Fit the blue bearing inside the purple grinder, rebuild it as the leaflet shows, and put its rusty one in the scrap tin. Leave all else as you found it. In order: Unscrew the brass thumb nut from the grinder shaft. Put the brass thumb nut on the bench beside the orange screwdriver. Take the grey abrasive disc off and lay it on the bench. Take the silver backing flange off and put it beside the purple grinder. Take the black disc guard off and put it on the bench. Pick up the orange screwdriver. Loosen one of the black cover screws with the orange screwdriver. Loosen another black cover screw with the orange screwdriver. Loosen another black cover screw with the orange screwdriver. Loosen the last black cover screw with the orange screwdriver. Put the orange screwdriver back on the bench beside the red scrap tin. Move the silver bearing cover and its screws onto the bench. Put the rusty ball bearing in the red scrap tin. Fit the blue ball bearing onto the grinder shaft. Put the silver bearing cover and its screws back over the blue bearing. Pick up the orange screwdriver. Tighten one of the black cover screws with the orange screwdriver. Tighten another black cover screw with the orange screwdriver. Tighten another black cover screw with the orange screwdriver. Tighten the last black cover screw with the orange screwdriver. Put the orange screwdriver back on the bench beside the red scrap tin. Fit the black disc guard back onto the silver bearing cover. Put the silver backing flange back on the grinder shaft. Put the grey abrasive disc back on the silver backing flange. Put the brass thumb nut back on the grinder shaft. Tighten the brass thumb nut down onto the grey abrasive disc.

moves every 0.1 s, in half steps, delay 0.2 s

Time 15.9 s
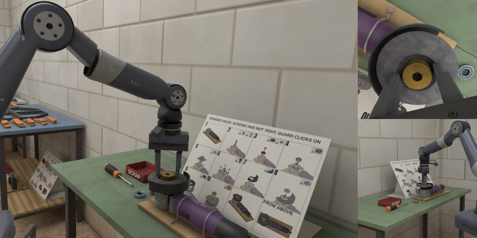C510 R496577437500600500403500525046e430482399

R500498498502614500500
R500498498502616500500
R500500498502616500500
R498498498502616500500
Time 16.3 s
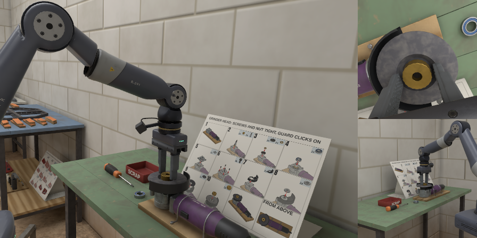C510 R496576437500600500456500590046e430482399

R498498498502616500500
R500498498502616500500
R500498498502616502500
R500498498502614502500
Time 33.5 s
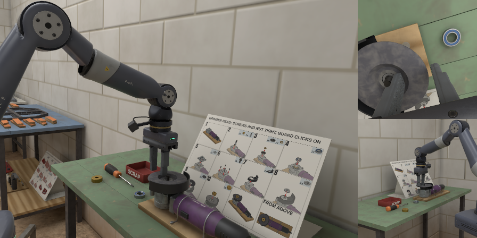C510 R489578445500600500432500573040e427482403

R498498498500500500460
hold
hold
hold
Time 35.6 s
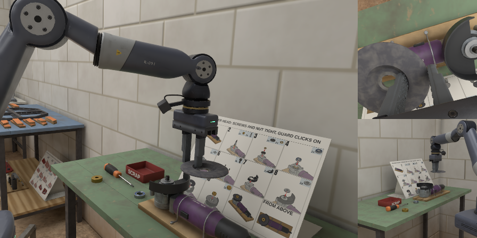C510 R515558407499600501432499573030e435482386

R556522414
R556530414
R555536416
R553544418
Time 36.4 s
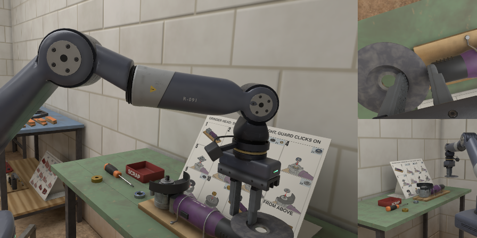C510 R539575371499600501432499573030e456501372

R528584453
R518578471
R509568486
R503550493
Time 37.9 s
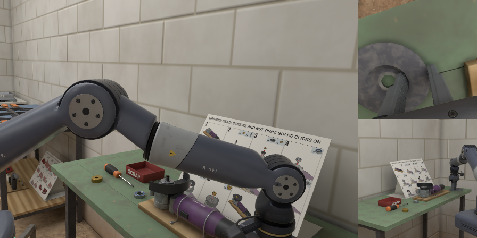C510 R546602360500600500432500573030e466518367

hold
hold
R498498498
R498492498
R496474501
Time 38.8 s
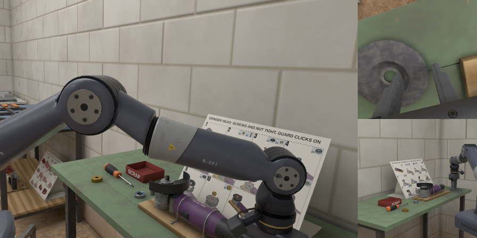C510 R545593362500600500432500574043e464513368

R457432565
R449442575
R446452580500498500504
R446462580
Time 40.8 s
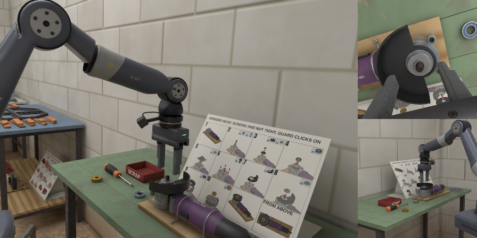C510 R496573437500600500432500573057e429482399

hold
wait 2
R500512498500500500497
R500526498
R500530498
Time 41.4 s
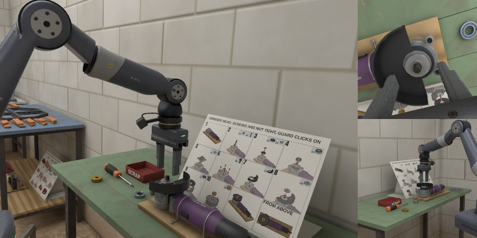C510 R496573437500600500432500573057e429482399

R500526498
R498522498
R498516498
hold
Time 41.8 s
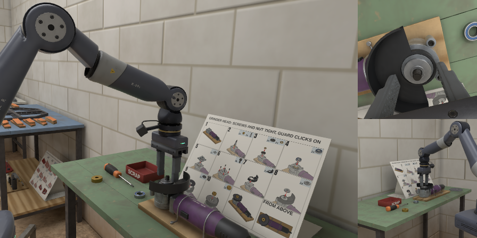C510 R496580437500600500432500573054e431483400

R500502498
R500498498500500500460
R500498498500500500460
R500498498500500500460
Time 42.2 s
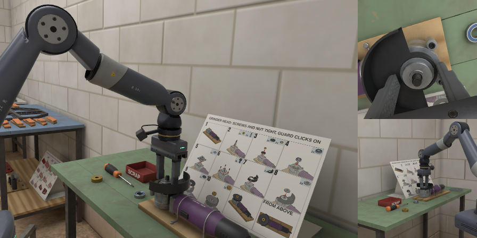C510 R496581437500600500432500573054e431484400

R500498498500500500460
R498498498500500500490
R498498498502500500490
R498498498502500500490
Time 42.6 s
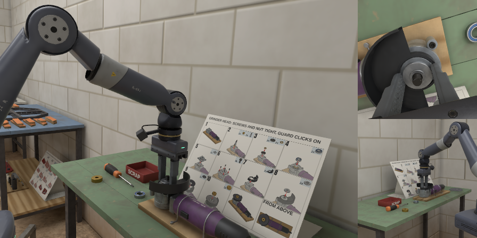C510 R496581437500600500432500573039e431484400

R500498498
hold
hold
hold
hold
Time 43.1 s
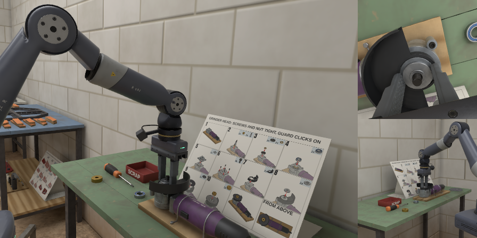C510 R496581437500600500432500573039e431484400

hold
R498488498
R498474498
R498460498
R493454497
R467470497
R438492498
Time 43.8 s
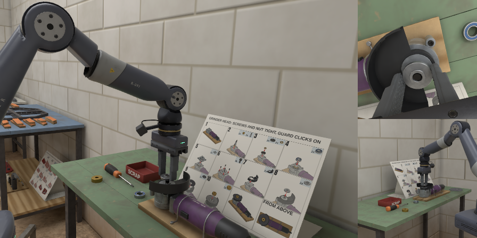C510 R495574437500600500432500573039e429481399

R417516496
R409532496
R408544494
R415554495
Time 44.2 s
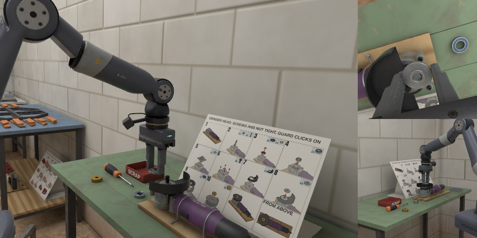C510 R482576437500600500432500573039e419476396

R427566496
R442572497
R460570497
R479560499
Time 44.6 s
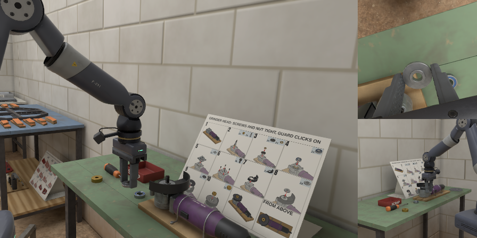C510 R465589436500600500432500574039e415475398

R492546500
R498532498
R500522498
R500514498
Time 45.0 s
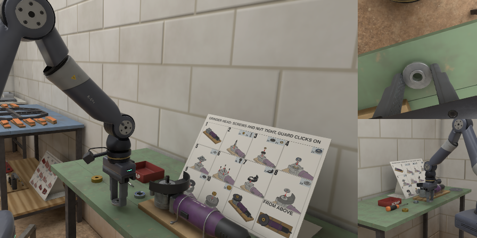C510 R460601436500600500432500574039e419478402

R500506498
hold
hold
R500498498
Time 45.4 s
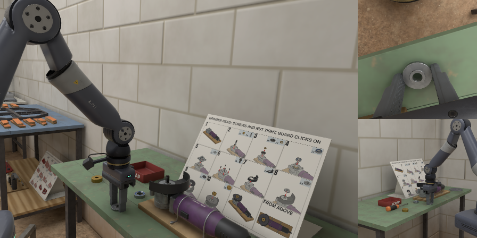C510 R460603436500600500432500574039e420478403

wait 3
R500500500500500500515
hold
R500498498
hold
R500490498
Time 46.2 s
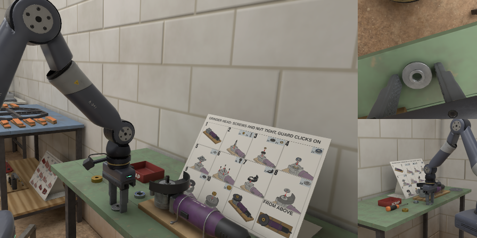C510 R460603436500600500432500574054e420479403

R500472498
R503446497500500500510
R510420498
R520404498500500500515
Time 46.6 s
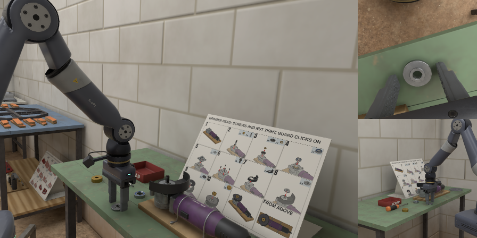C510 R461599436500600500432500574054e417476400

R536398496
R552404494500500500513
R568418493
R585430493498500500517
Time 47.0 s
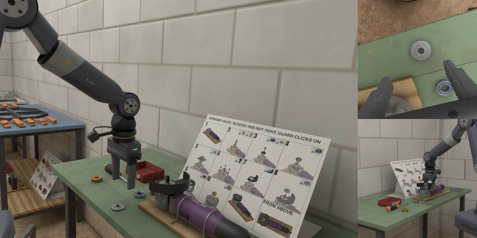C510 R467579435500600500432500573078e411472393

R595450493
R599478492500500500512
R593510494
R572532494
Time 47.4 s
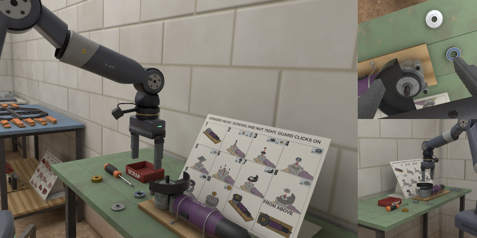C510 R488565434500600500432500573107e421476395

R542538497
R518532498
R504516499
R500504498
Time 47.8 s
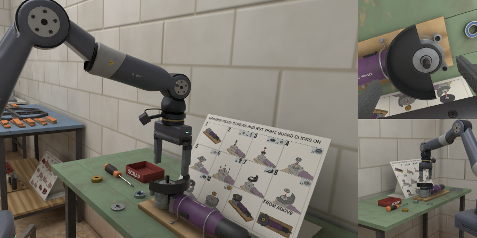C510 R499571434499600500432499573107e430482397

hold
hold
hold
R500514498
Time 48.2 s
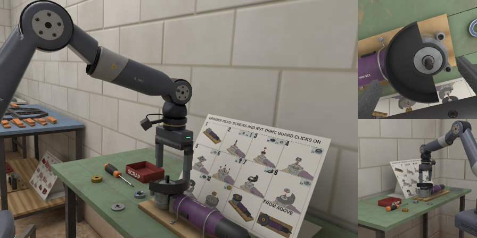C510 R499573434500600500432500573107e430482398

R500530498
R498538498
R498536500
R498532498
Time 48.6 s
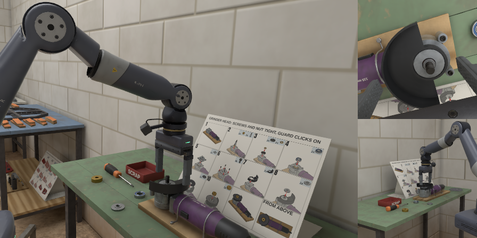C510 R499578434500600500432500573107e432483398

R500526498
R500512498
hold
hold
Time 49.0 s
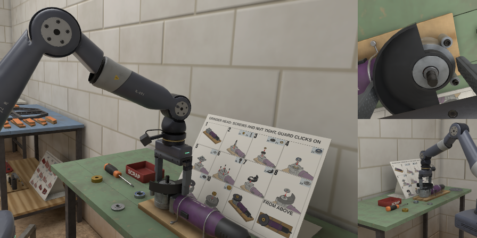C510 R499584434500600500432500573107e434485399

R498498498500500500460
R498498498500500500460
R500498498500500500460
R498498498500500500460
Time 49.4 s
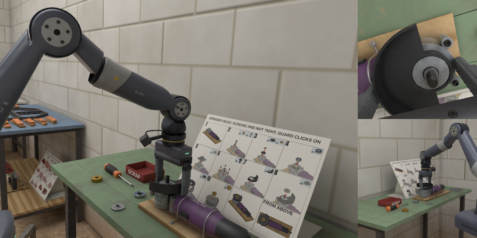C510 R499584434500600500432500573095e434485399

R498498498500500500490
R500498498500500500490
R500498498500500500490
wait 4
R498490498
R498480498
R500474498
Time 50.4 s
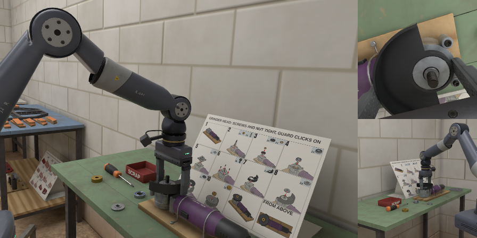C510 R499584434500600500432500573094e434485399

R498468500
R490458508
R476452520
R453466539
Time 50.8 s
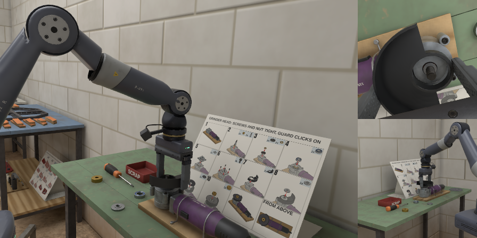C510 R498577434500600500432500573094e431483399

R431486558
R421496569
R418500572
R418502572
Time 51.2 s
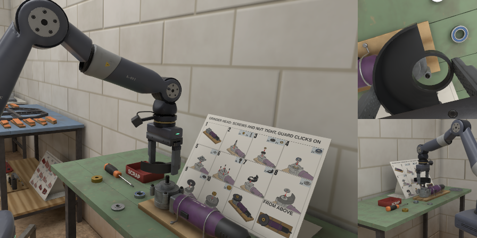C510 R488572444500600500432500573094e423479402

R418506572
R420506571502500500500
R420508571
R418508572
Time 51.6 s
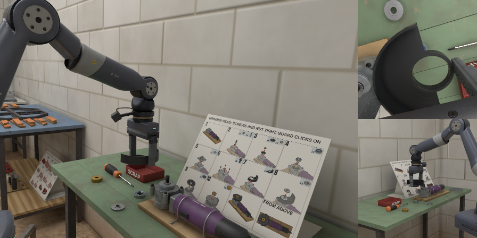C510 R468574462500600499432501573094e416478407

R419512569
R421512569
R421514569
R421516567
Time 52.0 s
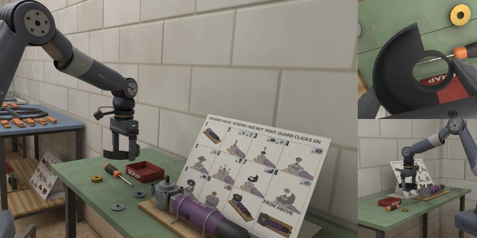C510 R453576476501600500432501573094e410480415

R421518569
R421520569
R421524569
R423526567
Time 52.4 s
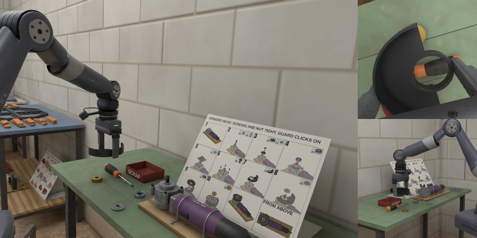C510 R433581494501600499432501574094e405484425

R424530564
R426538564
R433544558
R447550545
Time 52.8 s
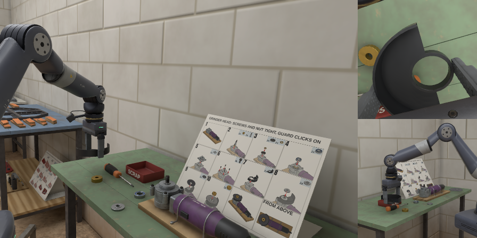C510 R419587506501600499432501573094e399492436

R464550531
R483544514
R493534504
R500522498
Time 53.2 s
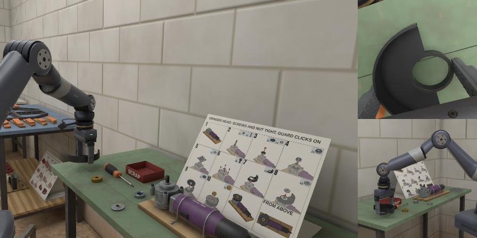C510 R408599516501600499432501573094e396500444

R502516498
hold
hold
R500498498
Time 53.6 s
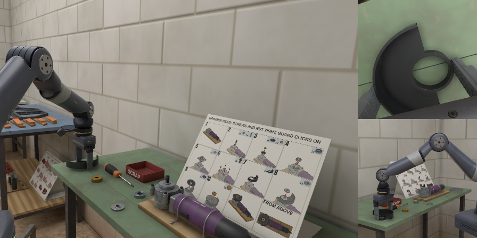C510 R408602516500600500432500573094e396501445

hold
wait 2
R502498498500500500516
hold
hold
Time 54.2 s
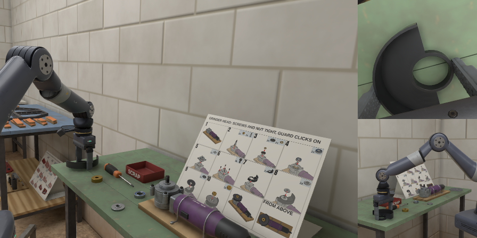C510 R408602516500600500432501573095e396501445

hold
R500494498
R500478498
R500460498
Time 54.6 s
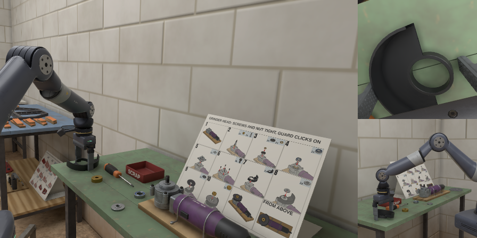C510 R408602516501600500432501573110e396501444

R500448498
R503446497500510500487
R509454496500534502500
R519468492500558502478
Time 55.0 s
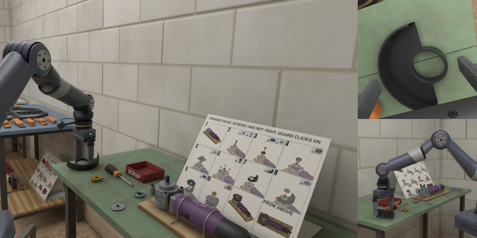C510 R409592516501600500434501575106e395497441

R528478490500576500500
R538486487502584500483
R546492484502588500500
R549494483500590500485
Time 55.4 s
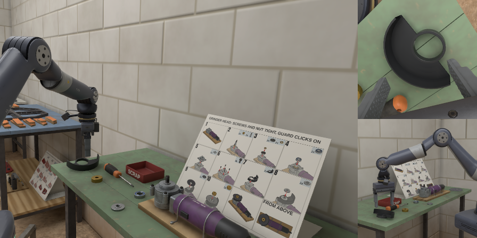C510 R416587514500600500490500600071e398495439

R551498482500588500500
R555498481500586500494
R555498481502578500500
R547496483502564500500
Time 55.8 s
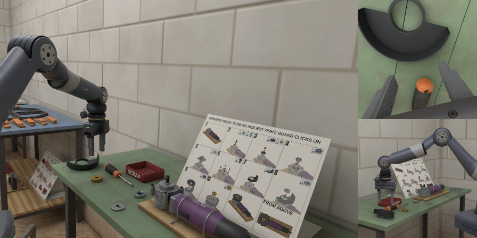C510 R426587511500600500546500589056e403495437

R538496485500548500500
R526496490500530500500
R511498493500514500500
hold
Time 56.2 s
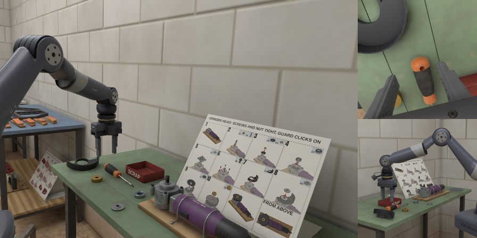C510 R434586508500600500575500566056e407495436

R500498498
hold
R501506496500498500497
R508524488
R511540485500496500496
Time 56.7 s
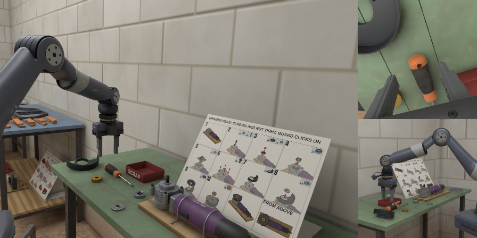C510 R435587508500600500577500564056e407495436

R511544485
R510540488
R508536490
R506536490
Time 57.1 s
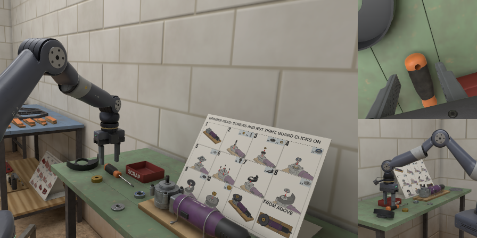C510 R437597505500600500575500566052e409497437

R504530491
R503522493
hold
hold
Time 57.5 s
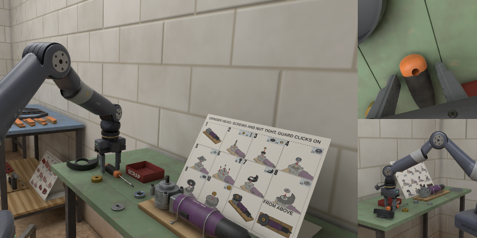C510 R438603504500600500575500566052e411499438

R500498498502498500460
R500498498502498500460
R500498498500500500460
R500498498500500500460
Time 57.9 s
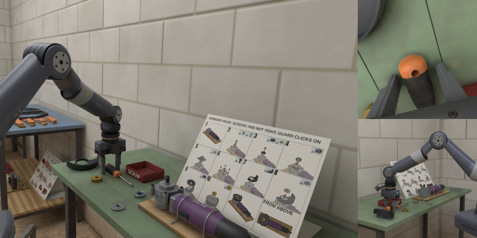C510 R438603504500600500575500566042e411499438

R500498498500500500467
hold
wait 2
R500480498
R503458495502500502500
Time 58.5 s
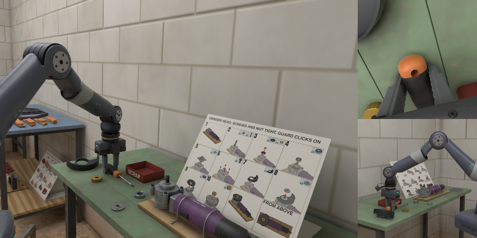C510 R438603504500600500575500566032e411499438

R512436489508500506500
R522428481513500513500
R540426468518500516500
R554434459521498520500
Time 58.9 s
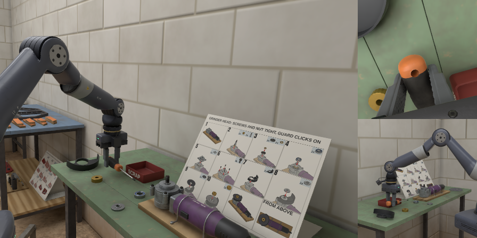C510 R441591502495600506575500566032e412493432

R563444453523498521500
R565454451523498521500
R564466449523498521500
R559478454523498521500
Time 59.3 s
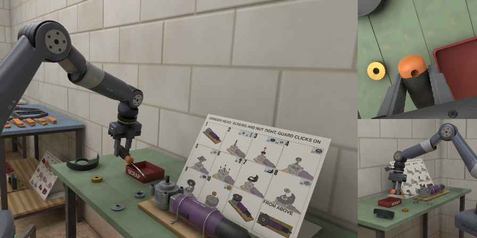C510 R454579492480595523574500567032e419487419

R545498463520498518500
R529514475515500513500
R516522482
R509524486
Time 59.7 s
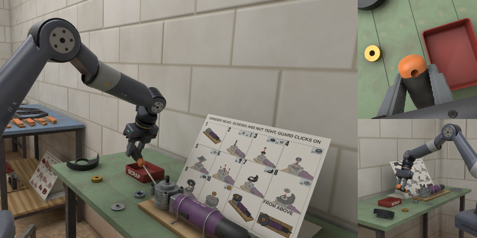C510 R464578485467587536574500568032e428488414

R502514491
hold
R500498498
hold
